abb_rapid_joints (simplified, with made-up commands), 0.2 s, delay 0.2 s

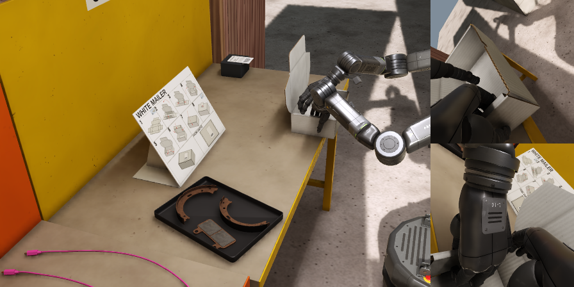R joints 74 8 -60 79 43 -67 19, 609 85 889, 17 6 -98, 74 65 17, 93, tips 15 -7 124, 21 102 125, 4 100 125, -13 100 121, -27 99 105. L joints 64 28 -42 80 76 -85 -60, 577 137 836, 20 8 -98, 1 100 8, 5, tips 15 -44 123, 21 -64 124, 4 -65 124, -12 -63 120, -27 -65 109. Torso joints 212. Base. Camera 263 1812 1810, 35 -78 -52, -92 -39 -5
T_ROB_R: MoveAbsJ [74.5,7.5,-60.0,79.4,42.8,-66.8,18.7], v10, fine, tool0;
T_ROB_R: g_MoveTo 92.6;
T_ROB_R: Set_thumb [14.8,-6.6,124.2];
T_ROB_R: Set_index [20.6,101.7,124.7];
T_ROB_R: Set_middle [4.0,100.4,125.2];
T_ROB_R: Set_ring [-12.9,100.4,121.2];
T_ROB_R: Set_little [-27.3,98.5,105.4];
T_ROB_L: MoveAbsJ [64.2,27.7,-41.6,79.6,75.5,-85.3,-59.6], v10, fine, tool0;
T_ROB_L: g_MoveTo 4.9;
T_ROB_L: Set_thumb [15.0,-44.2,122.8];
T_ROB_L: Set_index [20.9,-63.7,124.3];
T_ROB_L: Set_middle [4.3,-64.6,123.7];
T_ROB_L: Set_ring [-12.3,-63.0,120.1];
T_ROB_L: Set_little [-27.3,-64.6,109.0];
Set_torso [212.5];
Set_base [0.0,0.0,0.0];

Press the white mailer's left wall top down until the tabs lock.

T_ROB_R: MoveAbsJ [72.1,8.0,-60.9,78.7,41.6,-64.7,18.2], v100, fine, tool0;
T_ROB_R: g_MoveTo 81.8;
T_ROB_R: Set_thumb [14.8,-6.8,124.0];
T_ROB_R: Set_index [21.6,98.8,125.8];
T_ROB_R: Set_middle [4.1,99.4,124.9];
T_ROB_R: Set_ring [-12.8,100.6,121.2];
T_ROB_R: Set_little [-27.7,100.4,105.0];
T_ROB_L: MoveAbsJ [64.1,27.5,-41.8,79.0,75.3,-85.2,-59.9], v30, fine, tool0;
T_ROB_L: g_MoveTo 0.0;
T_ROB_L: Set_thumb [18.7,-54.8,119.0];
T_ROB_L: Set_index [20.9,-58.2,123.3];
T_ROB_L: Set_middle [4.4,-62.6,122.9];
T_ROB_L: Set_ring [-12.0,-58.6,118.6];
T_ROB_L: Set_little [-27.5,-64.5,109.0];
Set_base [0.0,-0.1,0.0];
